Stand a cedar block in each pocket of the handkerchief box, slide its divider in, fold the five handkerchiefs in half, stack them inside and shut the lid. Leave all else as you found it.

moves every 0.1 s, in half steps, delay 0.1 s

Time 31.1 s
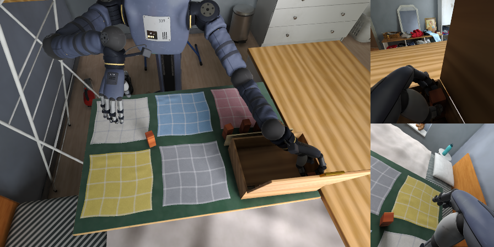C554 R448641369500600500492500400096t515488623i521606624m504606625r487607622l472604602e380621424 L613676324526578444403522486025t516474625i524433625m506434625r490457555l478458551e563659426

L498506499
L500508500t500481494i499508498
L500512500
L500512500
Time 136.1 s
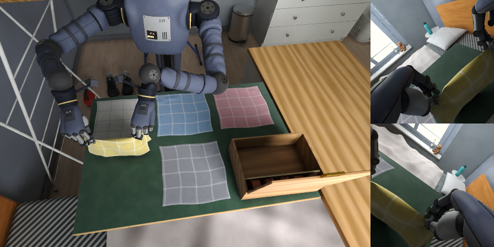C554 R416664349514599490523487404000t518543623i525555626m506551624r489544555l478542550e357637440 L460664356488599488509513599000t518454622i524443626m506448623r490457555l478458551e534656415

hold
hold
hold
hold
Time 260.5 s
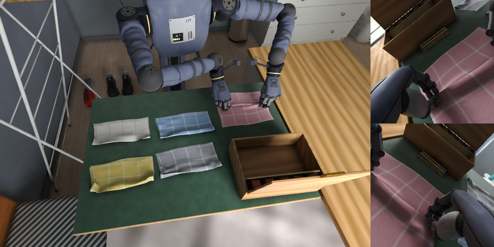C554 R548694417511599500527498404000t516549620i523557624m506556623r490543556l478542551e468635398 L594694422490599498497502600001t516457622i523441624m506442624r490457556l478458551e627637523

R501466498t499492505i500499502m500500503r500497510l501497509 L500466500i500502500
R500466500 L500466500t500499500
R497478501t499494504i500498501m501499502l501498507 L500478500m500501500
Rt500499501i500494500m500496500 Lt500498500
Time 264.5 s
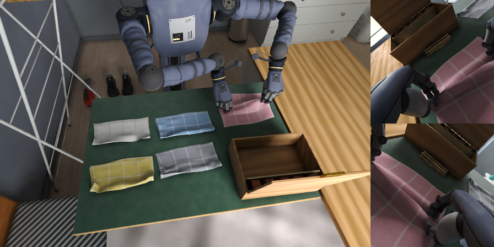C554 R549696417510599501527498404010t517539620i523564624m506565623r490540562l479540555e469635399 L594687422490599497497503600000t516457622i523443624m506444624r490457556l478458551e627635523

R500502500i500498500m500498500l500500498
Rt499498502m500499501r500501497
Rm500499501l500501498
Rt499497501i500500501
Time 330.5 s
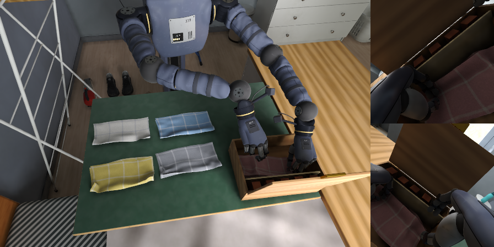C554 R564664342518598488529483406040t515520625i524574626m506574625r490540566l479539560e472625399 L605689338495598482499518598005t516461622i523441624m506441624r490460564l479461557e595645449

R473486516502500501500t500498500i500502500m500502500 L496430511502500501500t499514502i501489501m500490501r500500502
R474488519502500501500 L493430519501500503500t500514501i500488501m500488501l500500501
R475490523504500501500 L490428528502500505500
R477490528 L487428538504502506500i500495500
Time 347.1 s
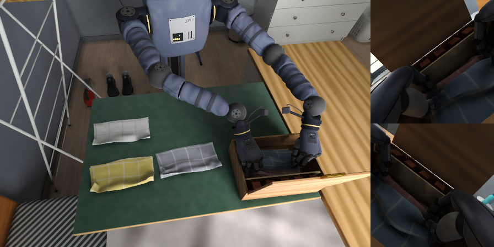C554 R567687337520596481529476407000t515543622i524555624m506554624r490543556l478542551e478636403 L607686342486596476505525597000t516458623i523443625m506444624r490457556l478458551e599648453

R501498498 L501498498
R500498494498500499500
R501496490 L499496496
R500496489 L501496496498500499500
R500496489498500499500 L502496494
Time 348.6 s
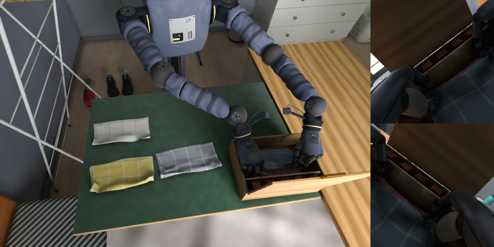C554 R567685333520596480529474408000t515543622i523555624m506555624r490543556l478542551e480635404 L608685340486596475505526596000t516458623i524443625m506444624r490457557l478458551e598647451

Rt500487503i501508501m500509502r500498508l500498505 Lt499512502i500493500m500492501r500502506l501502507
Rt499487503i501508501m500508502 Lt499512502i500492501m500492501r500501504
Rt499494501i500504500m500503501l501500502 Li500496500m500496500
Rt500498500i500501500r500500502l501500502 Lt500502500i500499500m500499500r500500502l500500501
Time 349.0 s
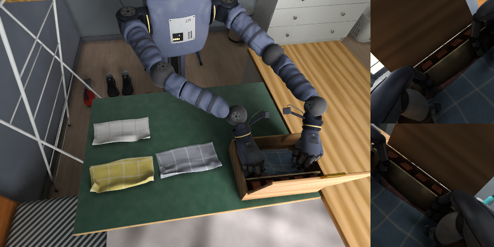C554 R567685333520596480529474408018t515530625i524563625m506564625r490541564l478539557e480635404 L608685340486596475505526596018t515469624i523436625m506436625r490459563l479461559e598647451

hold
Rl500500502 Lr500500502
R499500502
R499500504 L499500502r500501501
R499500504 Lr500501501
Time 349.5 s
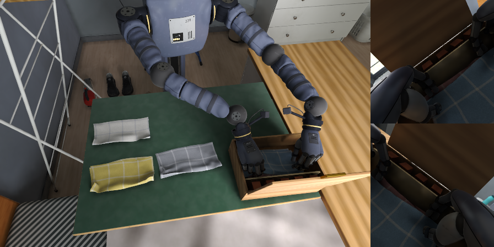C554 R567686333520596480529474408019t515530624i524564625m506564625r490541566l478539559e480635404 L607685340486596475505526596019t515470624i523436625m506436625r490459565l479461559e598647451

R501498504 L501500504
Rt500499500i500501500m500501500 Lt500501500i500499500m500499500
R499494504 L501494503
R499486504 L499484502
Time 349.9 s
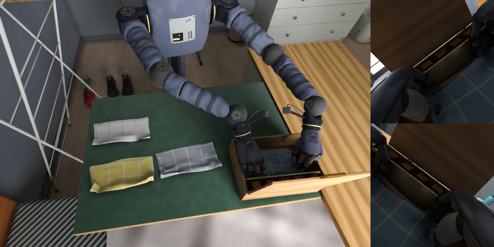C554 R567685334520596480529474408020t515529624i524564625m506564626r490541566l478539559e479635404 L608685340486596475505526596020t515471624i523436625m506436625r490460566l479461559e599647452

R499474504502500501500 L499474502502500501500
R499466504 L499466502504500501500t500501500i500499500m500499500
R498460506504500501500t500491500i500509500m500509500 L499460502t500509500i500492500m500492500
R499460510504500501500 L498460506504500499500m500492500
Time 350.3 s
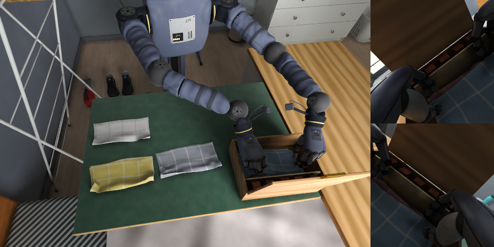C554 R567680335520596481529475407021t515529624i524565625m506565626r490541566l478539559e478633403 L608679341485596476505525597022t515472624i523435625m506434625r490460566l479461559e599645452

R497460514504500501500t500493500i500507500 L500460511504500499500
R496458518506500502500 L498458516504500499500
R495458520506500502500 L500460519506500500500
R496460522506500502500 L500460519506500500500
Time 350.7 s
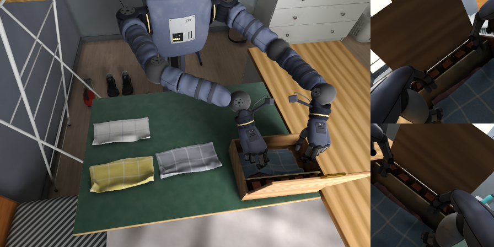C554 R566671338518597484529479407038t515521624i524573625m506574626r490541566l478539559e476628401 L607671343486597480505521598038t515480624i524427625m506427625r490460566l479461559e602641453

R495466520506500502500 L498464516504500499500
R495472515 L499472515504500499500e513482511
R497482509502500501500 L499482510
hold
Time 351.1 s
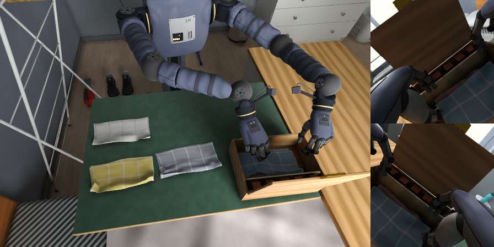C554 R565664342517598487529482406038t515520624i524573625m506574626r490541566l478539559e474623400 L607664347486598483505518598038t515480624i524427625m506427625r490460566l479461559e605638455

hold
hold
R497500501 L496500501
R480498502502500501500 L480496502
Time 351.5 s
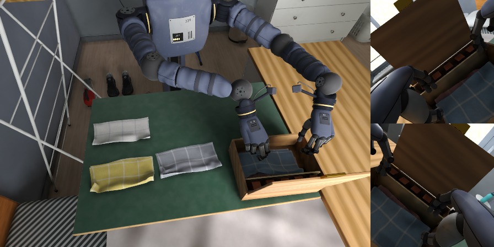C554 R565664342517598487529482406038t515520624i524573625m506574626r490541566l478539559e473623400 L607664347486598483505518598038t515480624i524427625m506427625r490460566l479461559e605637456

R460496499 L461496501503498499500
R442494496502498501500 L442494501
R431494497502498501500 L430494499503498499500
R424494499504498501500 L423494500503498499500
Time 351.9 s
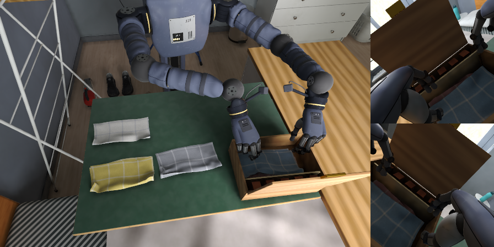C554 R556663341517598488530483406038t515520624i524573625m506574626r490541566l478539559e465622397 L598663347487598484504517599038t515480624i524427625m506427625r490460566l479461559e605638456

R422494500504498501500 L417494500504498499500
R416494498504498501500e417502488 L415492502504496501500
R414494497504498501500e416504492 L413492499502496501500e486494485
R416496498504498501500 L415496500503498499500
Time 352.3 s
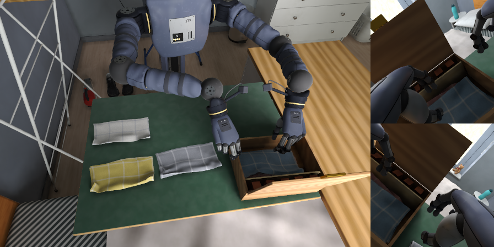C554 R539662341516598490531486406038t515520624i524573625m506574626r490541566l478539559e448621393 L581662347487598486502514599038t515480624i524427625m506427625r490460566l479461559e603638454

R420496499504498501500 L419496501503498499500
R420500497503498503500 L419500501504498499500
R421502495503498503500 L422502500504498499500
R419506495504500501500 L418504498504498499500
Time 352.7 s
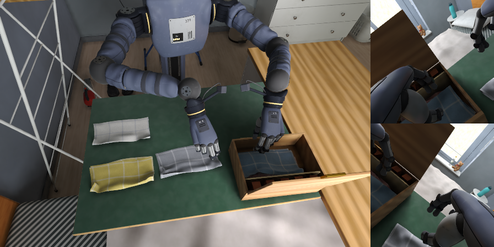C554 R522662340515599492533488406038t515520624i524573625m506574626r490541566l478539559e431621393 L563661347488599489500512599038t515480624i524427625m506427625r490460566l479461559e599637450

R417510496506500502500 L415508500
R418512497 L417512500503498499500
R423514496504498501500 L423516500504496499500e464496477
R434516496504498501500 L432514499
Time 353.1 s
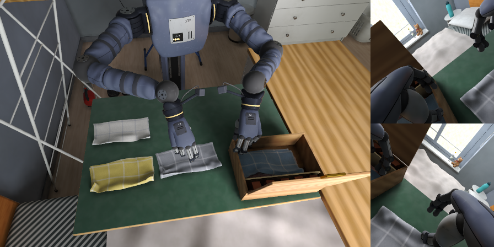C554 R504664339514599495533491406038t515520624i524573625m506574626r490541566l478539559e416622396 L546664347489599491499509600038t515480624i524427625m506427625r490460566l479461559e591638444

R443518495503498503500 L443516499503498499500
R453522494503498503500 L454524499504498499500
R462528495504498501500 L463528497504498501500
R467534497504500501500 L467534497504498501500
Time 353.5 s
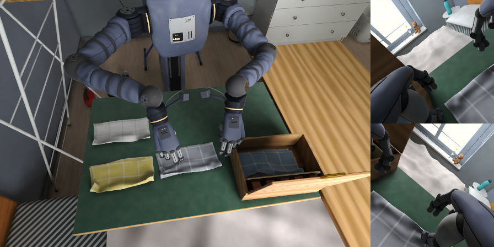C554 R493668338513599498535493406038t515520624i524573625m506574626r490541566l478539559e407624399 L534668346489599493497506600038t515480624i524427625m506427625r490460566l479461559e584638440

R470536496504500501500 L471536498
R476532496504498501500 L477532498502498501500
R482526498 L483526500
R492514499 L489514500502500501500
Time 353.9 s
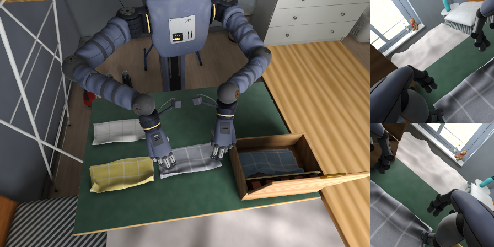C554 R487675337512599501535496407038t515520624i524573625m506574626r490541566l478539559e403627401 L528675346489599495495504600038t515480624i524427625m506427625r490460566l479461559e580641438

hold
hold
hold
hold
R501510496t500501500i500499500m500498500 L502510494t500497500m500501500
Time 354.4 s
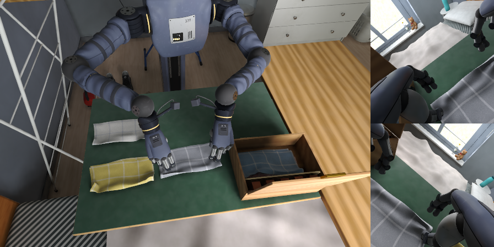C554 R486676337512599501535496407038t515520624i524573625m506574626r490541566l478539559e402628402 L528676346488599496495504600038t515480624i524427625m506427625r490460566l479461559e578642438

R501520490502500501500 L502520488t501492499i500503500m500503499r500500499l500500499
R503528484 L504530482503500499500t500497500i500501500m500501500r499500500l501500500
R507532481502500501500t500501500i500499500 L503532480t500501500r500500501
R507536481502500501500 L503536480502500501500r500500501l500500501
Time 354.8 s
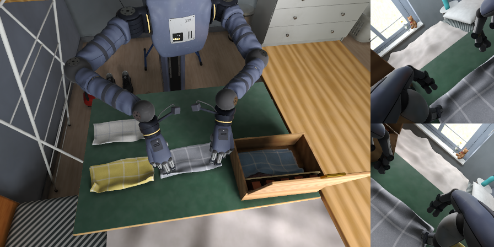C554 R487681335511599502535498407036t515521624i524572625m506572626r490541566l478539559e404629401 L528680343489599497495503600032t515475624i524429625m506429625r490460565l479461559e576643437

R506536483 L502536482502500501500
R505532487 L503532484
R503528491500500500500 L501528490
R501526496 L499526496
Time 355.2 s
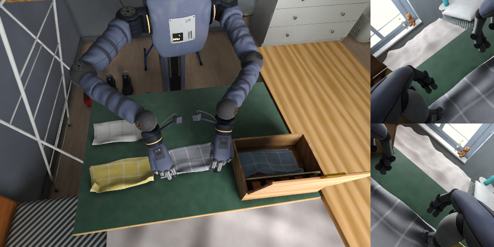C554 R488688331511599503535499406035t515522624i524572625m506572626r490541566l478539559e407632399 L529688339489599498495501600035t515478624i524428625m506428625r490460566l478461560e572645436

R500524500 L501524498
R500520500 L502520501
R499520502 L500518500
R499516502 L500516500
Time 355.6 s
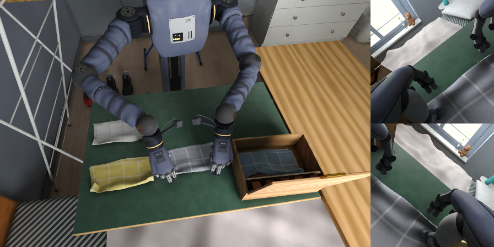C554 R488693331511599503536499407035t515522624i524572625m506572626r490541566l478539559e408634399 L529693339489599498496502600035t515478624i524428625m506428625r490460566l478461560e570648436

R500512500 L500514500
R500506500
hold
hold
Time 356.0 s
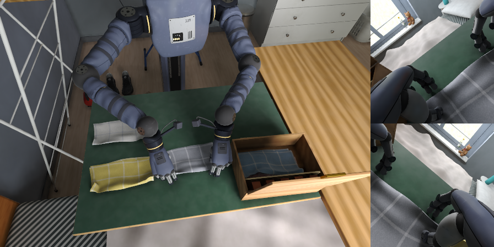C554 R488695331511599503536499407035t515522624i524572625m506572625r490541566l478539559e409636399 L529695339489599498495502600035t515478624i524428625m506428625r490460566l478461560e570649437

hold
R499502502t501503500i500499500m500498500 L499500504t500498500i500501500m500501500
R498502506t501508499i499496500m500496499r500500498l501501499 L500500506t501492499i500503500m500503499r500500498l500500498e510496501
R497502508t501514497i499493499m500493498r500500497l501500497 L501500509t500499500i500500501m500501500r499500500l501500500
R497502508t501514497i499493499m500493498l501500497 L502498507t500494499i500503499m500503499r500500499l501500499
